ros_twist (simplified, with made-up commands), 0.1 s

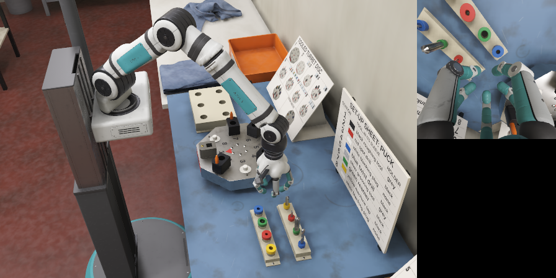R 535 -340 136, 0 1 -100, 7 100 1, 43, tips 0 -30 146, 28 -9 146, 17 24 146, -17 24 146, -28 -9 146. Base. Camera 245 -1310 1192, 7 77 -64, 99 -15 -6

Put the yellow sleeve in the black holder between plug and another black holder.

twist: {linear: {x: -0.073, y: -0.264, z: -0.080}, angular: {x: -0.02, y: 0.03, z: 0.19}}
gripper: {position: 0.043}
thumb: {thumb_x: 0.000, thumb_y: 0.000, thumb_z: 0.000}
index: {index_x: 0.000, index_y: 0.000, index_z: 0.000}
middle: {middle_x: 0.000, middle_y: 0.000, middle_z: 0.000}
ring: {ring_x: 0.000, ring_y: 0.000, ring_z: 0.000}
little: {little_x: 0.000, little_y: 0.000, little_z: 0.000}
cmd_vel: {linear: {x: 0.000, y: 0.000}, angular: {z: 0.00}}
